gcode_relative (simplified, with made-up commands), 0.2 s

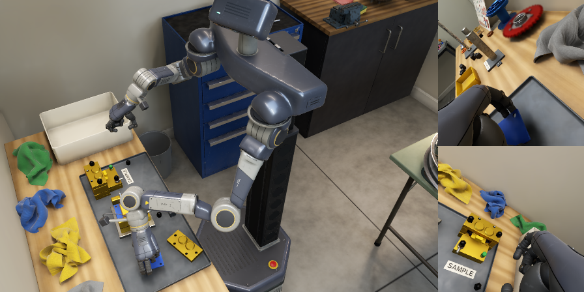R 413 -276 206, 1 0 -100, 99 -17 1, 25, tips 16 19 107, 16 75 108, 6 43 74, -10 40 66, -21 39 60. L 536 212 55, 0 0 -100, -15 -99 0, 48, tips 15 -13 124, 23 -76 125, 6 -76 125, -10 -41 60, -21 -40 54. Base. Camera 638 915 1272, -34 -62 -71, -88 48 0

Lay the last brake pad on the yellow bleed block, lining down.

T2 G91 G1 X-0.3 Y-8.5 Z28.0 A0.1 B0.1 C-3.1 S33.3
T2 M100 (ring) 0.0 -0.5 -1.4
T2 M100 (little) -0.1 -0.7 -1.0
